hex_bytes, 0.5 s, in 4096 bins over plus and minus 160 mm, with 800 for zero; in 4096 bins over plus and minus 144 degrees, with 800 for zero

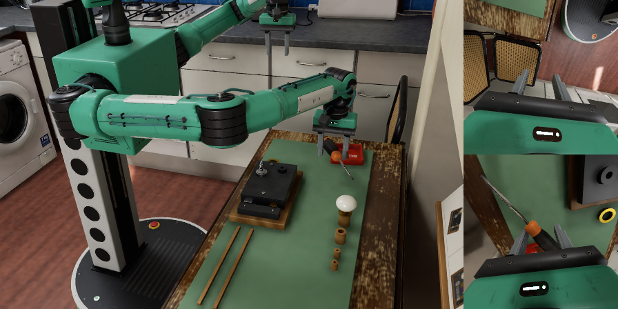R 252 623 1038, 1 100 1, -94 0 34, 54. L 133 446 1421, 1 100 -1, -96 1 30, 50. Base. Camera 1469, -2 51 86, 100 5 0

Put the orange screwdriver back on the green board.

74CD668008048017F38248008008008008008008B5800800800
